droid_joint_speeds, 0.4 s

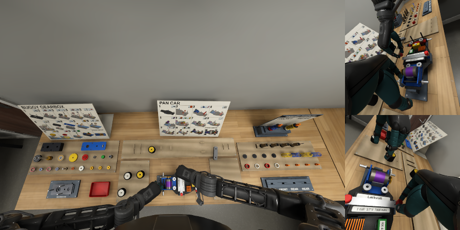R joints 3 51 -78 125 0 -40 21, 158 -53 84, 0 0 -100, 41 91 0, 3, tips 15 34 124, 16 59 126, 7 45 63, -11 43 56. L joints -8 60 -83 134 -29 -45 47, 80 93 111, 0 0 -100, -58 82 0, 37, tips 15 -11 124, 15 -83 125, 6 -44 74, -10 -40 66. Torso joints 657. Base. Head 0 69. Camera 216 0 887, 36 0 -93, 0 -100 0

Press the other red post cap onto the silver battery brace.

[0.01, -0.02, -0.01, -0.02, 0.03, 0.01, -0.03, 1.00, -0.003, -0.012, 0.003, -0.003, 0.012, 0.005, 0.000, 0.000, 0.008, 0.003, -0.003, 0.008, 0.00, 0.00, 0.00, 0.00, 0.00, 0.00, 0.00, 0.62, 0.000, 0.000, 0.000, 0.000, 0.000, 0.000, 0.000, 0.000, 0.000, 0.000, 0.000, 0.000, 0.000, 0.000, 0.000, 0.000, 0.00, 0.00]
